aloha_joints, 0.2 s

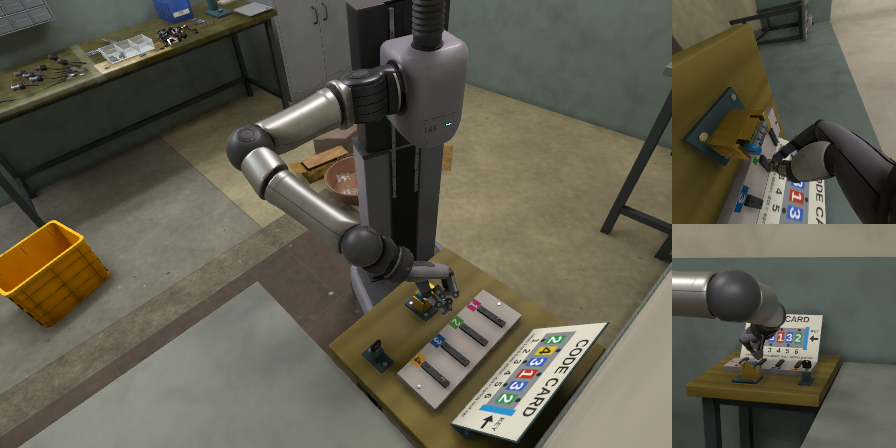R joints 98 77 65 111 -47 -29 -103, 490 -168 55, 57 16 -80, -8 99 14, 0, tips 12 35 104, 14 45 105, 6 36 58, -8 35 51. Torso joints 705. Base. Camera 847 -413 695, -70 13 -70, 29 95 -11
[1.703, 1.335, 1.142, 1.935, -0.815, -0.504, -1.806, 0.00, 0.012, 0.035, 0.104, 0.014, 0.045, 0.105, 0.006, 0.036, 0.058, -0.008, 0.035, 0.051, 0.705, 0.000, 0.000, 0.000]

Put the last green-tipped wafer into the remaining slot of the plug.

[1.868, 1.361, 0.978, 2.056, -1.207, -0.338, -1.274, 0.00, 0.013, 0.039, 0.103, 0.014, 0.041, 0.104, 0.006, 0.036, 0.057, -0.008, 0.035, 0.051, 0.706, 0.000, 0.000, 0.000]
